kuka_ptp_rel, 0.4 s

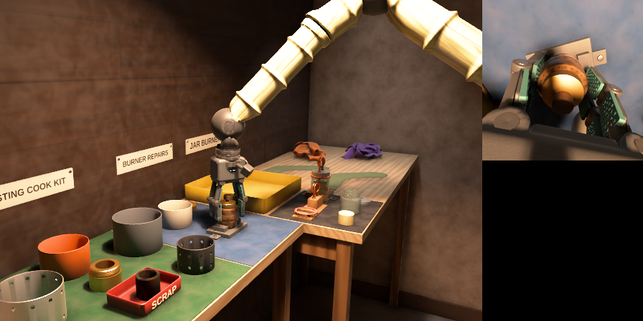R joints 129 6 20 92 -29 -43 65, 813 -106 918, 1 0 -100, 58 81 0, 55. Torso joints 629. Base. Camera 320 854 1298, 42 -88 -22, -90 -43 1

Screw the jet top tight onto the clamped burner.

PTP_REL {A1 -0.04, A2 -0.03, A3 -0.02, A4 -0.11, A5 0.31, A6 -0.14, A7 0.36}
GRIP(71.6)
